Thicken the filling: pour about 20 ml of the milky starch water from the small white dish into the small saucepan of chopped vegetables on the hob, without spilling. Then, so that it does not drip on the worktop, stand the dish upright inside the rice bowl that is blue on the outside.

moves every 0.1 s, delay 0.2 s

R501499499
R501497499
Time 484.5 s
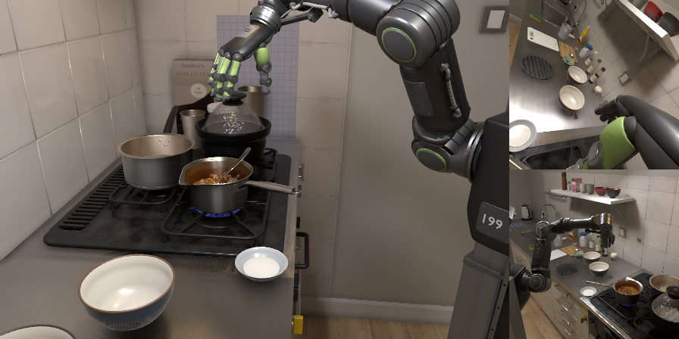C523 R495544452500600500422500437084t516498613i525600610m507602614r489602610l471598591e560512413

R501491499e500491501
R501482499e500482500
R501474499e500476501
R501471499e499476501
R501472500e499476502
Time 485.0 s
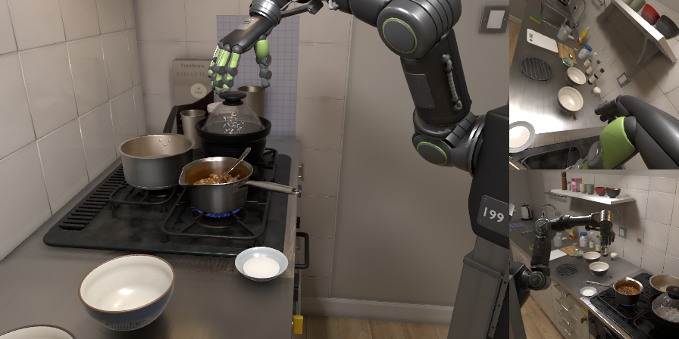C523 R495540452500600500422500437084t516498613i525600610m507602614r489602610l471598591e561509413

R501475500e500477501
R501477499e500477500
R501478499e500477499
R501482499e499478498
R501490499e499486499
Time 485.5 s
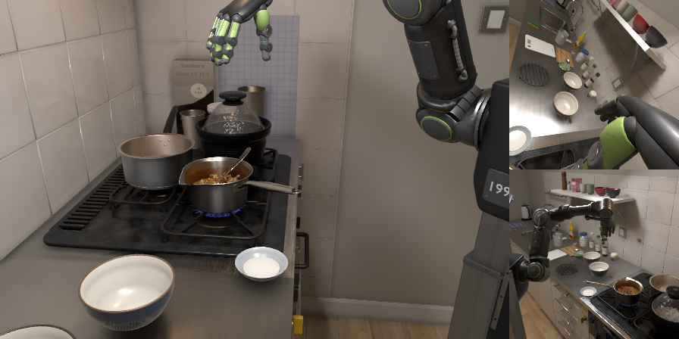C523 R495526452500600500422500437084t516498613i525600610m507602614r489602610l471598591e561495414

hold
hold
hold
hold
hold
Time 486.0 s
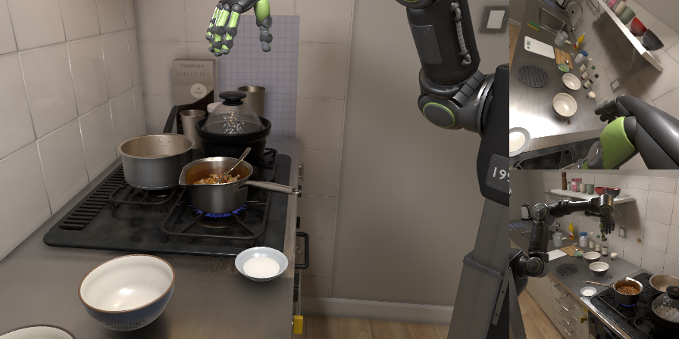C523 R495523452500600500422500437084t516498613i525600610m507602614r489602610l471598591e560491413

R500500499
R497503500
R492508502500501501500e498499504
R486513504500502502500e497499507
R481518505500503503500e495499509
R476524506499504504500e493500510
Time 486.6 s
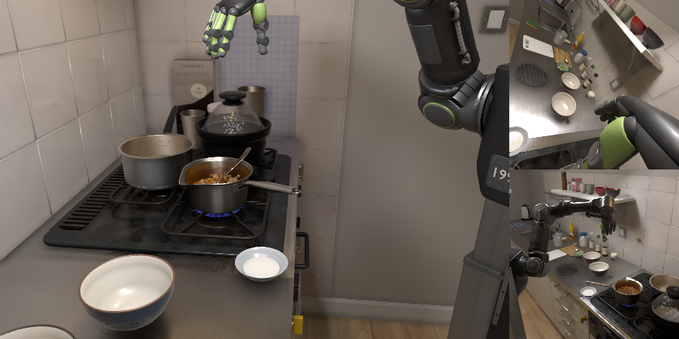C523 R492526453499600500421499438084t516498613i525600610m507602614r489602610l471598591e559491415

R472529505499505504500e492500512
R468534504499506505500e491501515
R465538502499507505500e491502517
R463541500498508506500e490502519
R463543496498509506500e490503520
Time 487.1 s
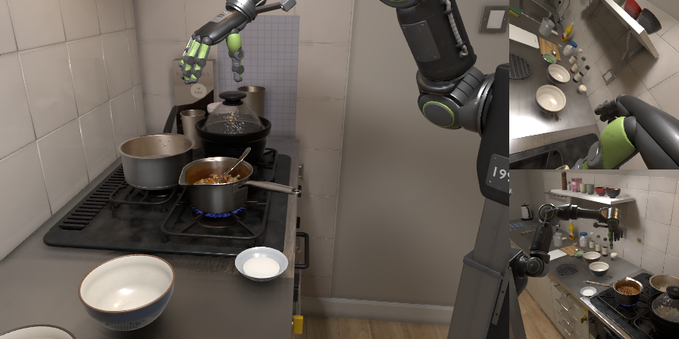C523 R477542455493600498417493445084t516498613i525600610m507602614r489602610l471598591e555492421

R464546492498510506500e490504521
R465546487497512506500e490505522
R467545482496513506500e490505523
R470543477496515505500e490506524
R474540472496516504500e491507525
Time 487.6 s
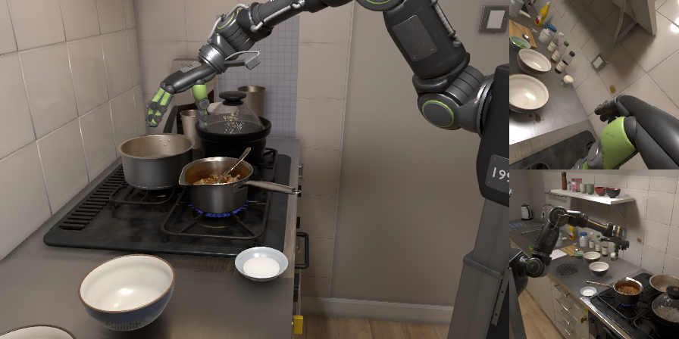C523 R458565450483598495409483462084t516498613i525600610m507602614r489602610l471598591e550494431

R479534468495516502500e492509526
R485529465495517501500e493510526
R490522463495517500500e493511526
R495516463495517498500e493512526
R498509467496517496500e493514525
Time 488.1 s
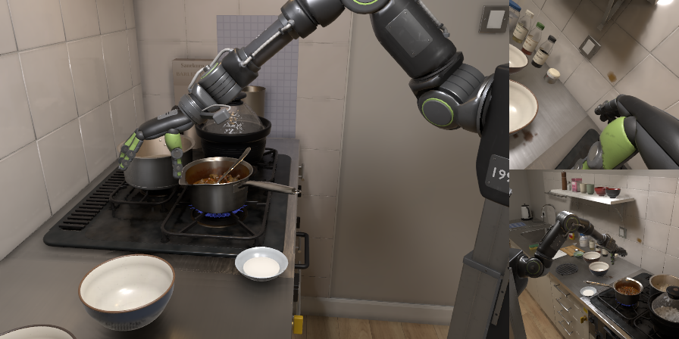C523 R448582435479597492403478490084t516498613i525600610m507602614r489602610l471598591e545498443

R497502479499517495500e492516522
R500502491502516491500e491519521
R503501501504514488500e491521521
R507500507504512486500e492523522
R509496510502509485500e494525523
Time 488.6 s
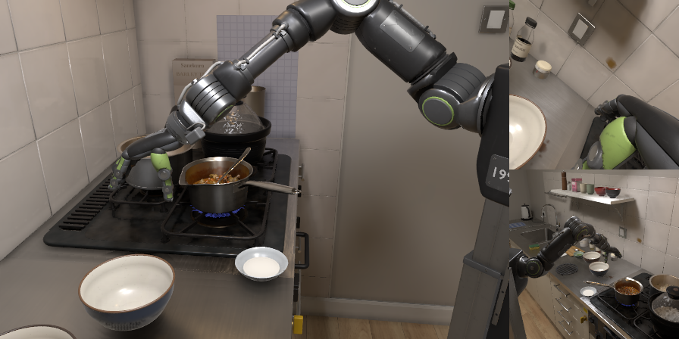C523 R448585426490599496402490518084t516498613i525600610m507602614r489602610l471598591e541506454

R511493513499507484500e496526524
R513490515497506484500e498526524
R514489517495505485500e499525522
R516489518495504486500e500524519
R517491518494503486500e501523516
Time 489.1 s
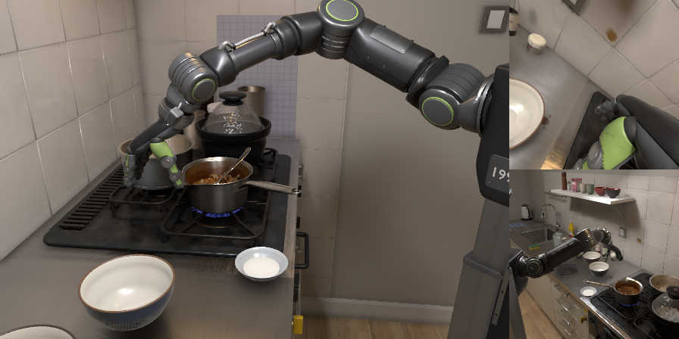C523 R453581432515599494406516530084t516498613i525600610m507602614r489602610l471598591e539519465

R517492517494502487500e501520513
R516494515494502489500e502517511
R514495513495501491500e501513508
R511497510496500493500e500510505
R508497506497500495500e500507503
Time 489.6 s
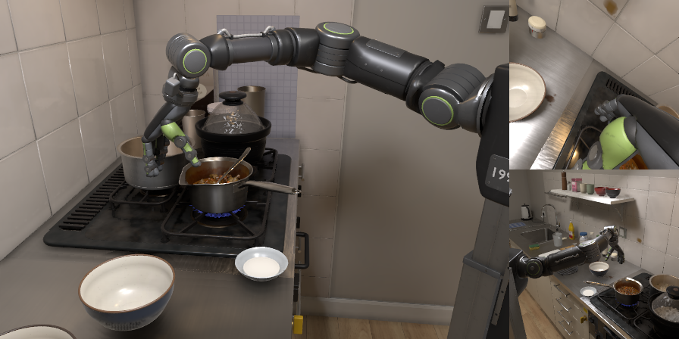C523 R461578440534592484413538530084t516498613i525600610m507602614r489602610l471598591e541528472

R505499502
R503499501
hold
hold
R501499499
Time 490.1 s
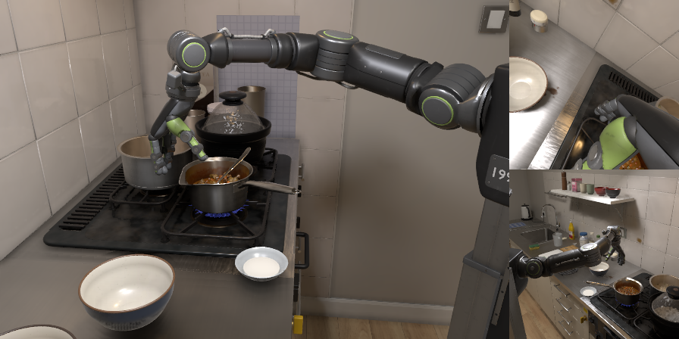C523 R463578442539590481414543529084t516498613i525600610m507602614r489602610l471598591e541530473

hold
hold
hold
R502498498
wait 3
Ri500501500
Rt500497499i500504498m500502499r500501500
Rt500492497i500509495m500507496r500504498l500502499
Rt500487495i500514492m500511493r500508496l499505496
Rt500487495i500513492m500512492r500513492l498508494
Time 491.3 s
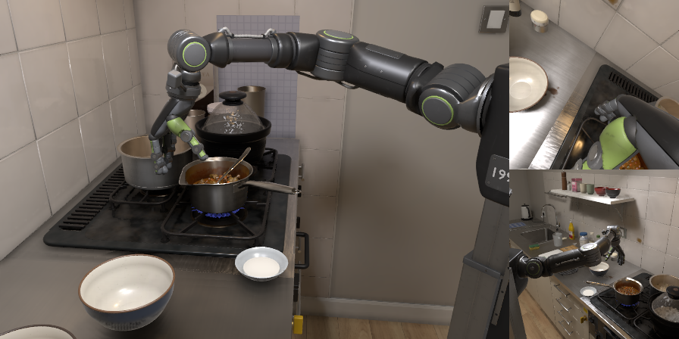C523 R463577442539590481414543529084t516497613i525601609m507603614r489602610l471598591e541530473

Rt500491496i500511493m500509494r500512493l497510492
Ri500508494r500509494l498508493
Ri500506495r500507495
Ri500504496l499503497
Ri500503497r500505496
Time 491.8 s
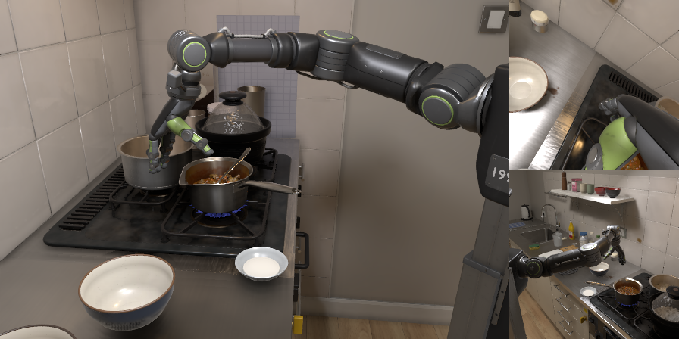C523 R463577442539590481414543529084t516483607i525614603m507617605r489612605l468607584e541530473

R505502497501500500500i501503497r500504496l499503497
R510505494502500501500i501503497e502515507
R519511487505501504500i501503497r500504497e507529514
R528516481507502506500i500503497r500502497
R537520474509502508500i500503497r500499499l500502498e511540514
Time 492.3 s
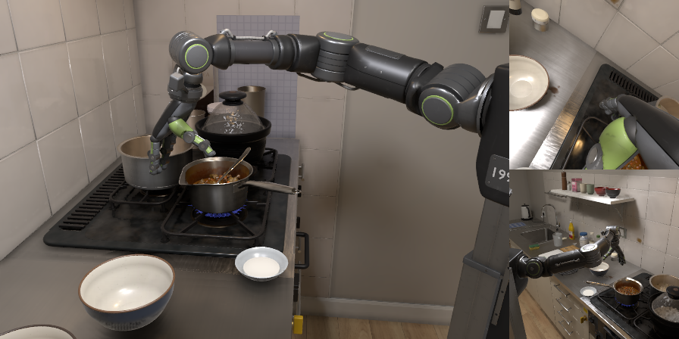C523 R465579440538591483414541530084t516482607i525615602m507617605r489615603l468609582e542536476

R543523470511502510500i500502497r500503497e512531512
R545525469512502510500i500502497r500504496e509518507
R546527468512502510500i500502497r500504496
R544529470511502509500i500503497r500503496
R544533473510502508500i500503497r500499499
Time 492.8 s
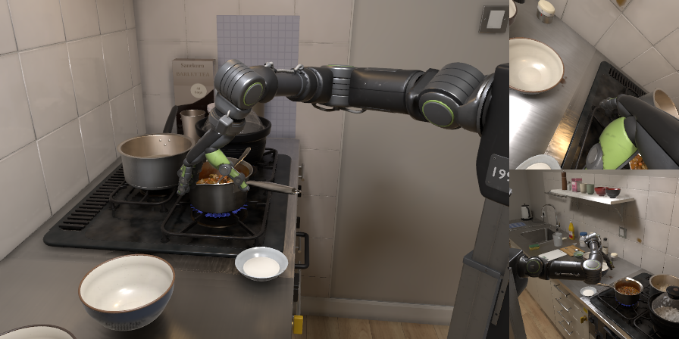C523 R484590428522598499410521539084t516482607i525615602m507617605r489614604l467611580e547549481

R539535483507501506500i500503497r500502497
R531537495i500502497
R521532503501500501500i500502497
R513522505i501502497
R507512502i501503497
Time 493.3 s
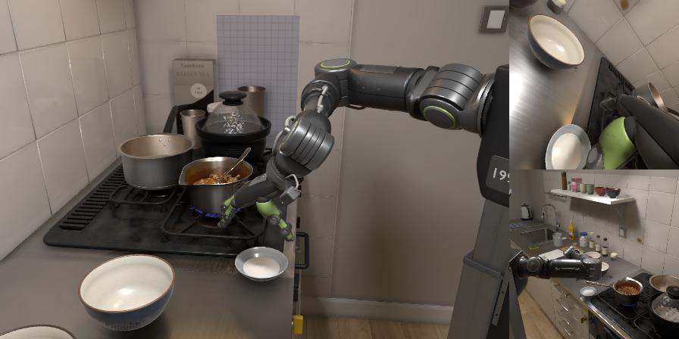C523 R502607421511599510410506543084t516482607i525615602m507617605r489617600l467611580e545547480

Ri500503497
R501500499i500503497
Ri500502497
Ri500502497
Ri500502497
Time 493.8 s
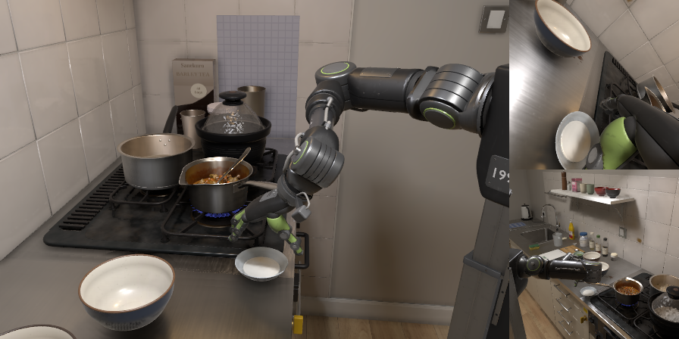C523 R505612422511599511410505543084t516482607i525615602m507617605r489617600l467611580e546548480

Ri500503497
Ri500503497
Ri501503497
Ri501502497
Ri500502497
Ri500502497
Ri500503497
Ri500503497
Ri500503497
Ri500502497
Ri500502497
Ri501502497
Ri501503497
Ri500503497
Ri500503497
Ri500502497
Ri500502497
Ri500502497
Ri500503497
Ri500503497
Ri501503497
Ri501502497
Ri500502497
Ri500502497
Ri500503497
Ri500503497
Ri500503497
Ri500502497
Ri500502497
Ri501502497
Ri501503497
Ri500503497
Ri500503497
Ri500502497
Ri500502497
Ri500502497
Ri500503497
Ri500503497
Ri501503497
Ri501502497
Ri500502497
Ri500502497
Ri500503497
Ri500503497
Ri500503497
Ri500502497
Ri500502497
Ri501502497
Ri501503497
Ri501503497
Ri500503497
Ri500502497
Ri500502497
Ri500502497
Ri500503497
Ri500503497
Ri500503497
Ri500502497
Ri500502497
Ri500502497
Ri500503497
Ri501503497
Ri501503497
Ri501503497
Ri500502497
Ri500502497
Ri500502497
Ri500503497
Ri500503497
Ri500503497
Ri500502497
Ri500502497
R501502500i500502497
R501507502i500503497
R500515505i500503497
R500523508500501500500i501503497
